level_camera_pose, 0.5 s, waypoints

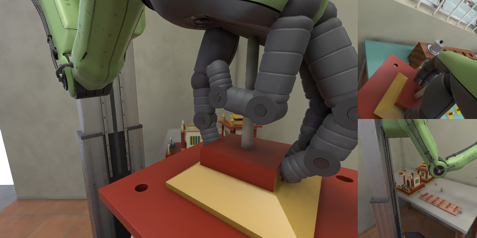R 52 45 120, 0 100 1, 74 1 -68, 46, tips 16 16 124, 24 78 125, 6 78 125, -10 35 64. Base. Camera 354, -1 19 98, 100 3 0
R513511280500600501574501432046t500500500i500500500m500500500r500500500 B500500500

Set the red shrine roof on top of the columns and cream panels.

R512510281500600501574501432031t502526494i499486498m500487497 B402500501
